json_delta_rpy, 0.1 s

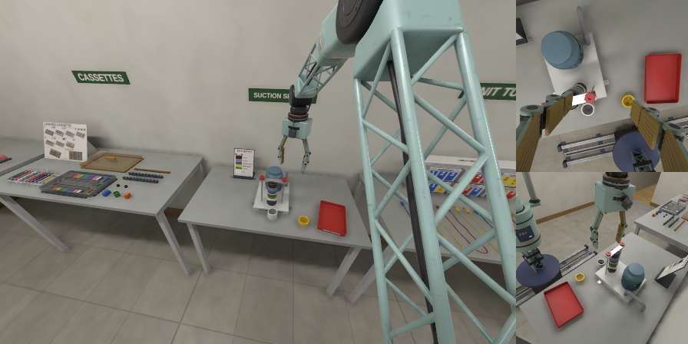R 863 170 338, 0 -1 -100, -37 -93 1, 110. Camera 67 224 834, 80 13 -58, 16 -99 0

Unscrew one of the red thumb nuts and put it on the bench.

{"arm": {"position": {"x": 1.6, "y": 10.6, "z": -2.5}}}
